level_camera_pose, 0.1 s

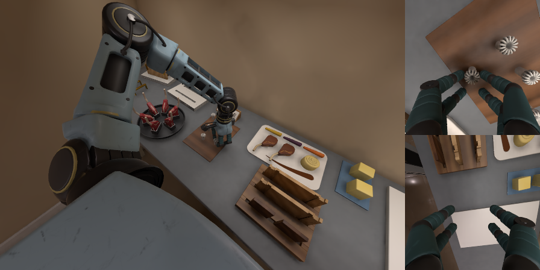R 440 312 -21, 0 100 0, 76 0 65, 59, tips 19 -38 131, 19 38 131, -19 37 131, -19 -37 131. L 80 503 367, 0 100 -1, -31 1 95, 25, tips 19 20 131, 19 -21 131, -19 -19 131, -19 19 131. Base. Head 41 52. Camera 530, 0 79 62, 100 0 0
R610578245500600500576500565059t500500500i500500500m500500500r500500500 L520626342500600499469501595025t500500500i500500500m500500500r500500500 B500500500 E500500

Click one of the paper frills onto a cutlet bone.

R610578245500600500576500565060m500501500r500499500 L520626342500600499469501595017t500496500i500504500m500505500r500495500
